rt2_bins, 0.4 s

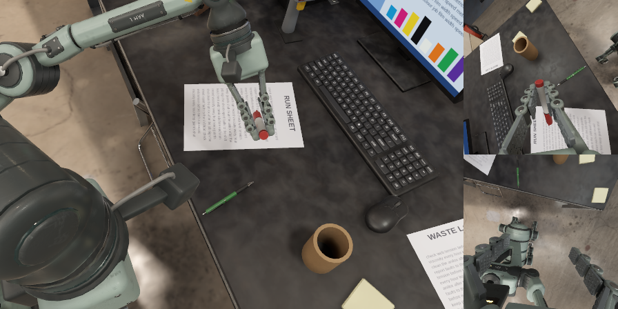R 439 -198 352, 0 0 -100, 0 -100 0, 116. L 720 -1 210, 13 -53 -84, -94 20 -28, 15. Camera 497 -293 736, 25 43 -87, 90 -43 4

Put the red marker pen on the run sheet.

0 128 128 128 128 128 128 0 121 170 107 178 126 97 255
